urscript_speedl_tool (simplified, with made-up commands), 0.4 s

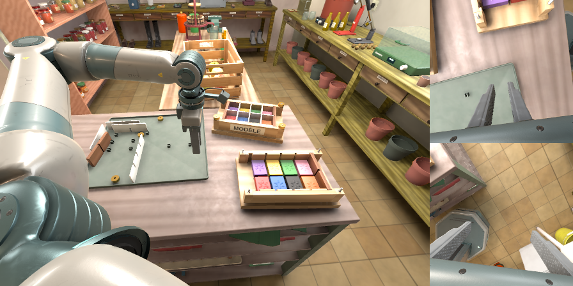R 526 393 17, 0 100 0, 83 0 -56, 128. L -60 451 439, 0 100 0, -3 0 -100, 28. Base. Head 34 45. Camera 1425, 0 71 71, 100 0 0

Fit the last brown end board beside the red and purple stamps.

right: speedl(in_tool([0.000, 0.001, 0.000, 0.00, 0.00, 0.00]), a=5)
right: rq_move(0)
left: speedl(in_tool([-0.137, -0.014, -0.001, 0.00, -0.01, -0.51]), a=5)
left: rq_move(200)
set_base([0.000, 0.000, 0.000])
set_head([0.00, 0.00])
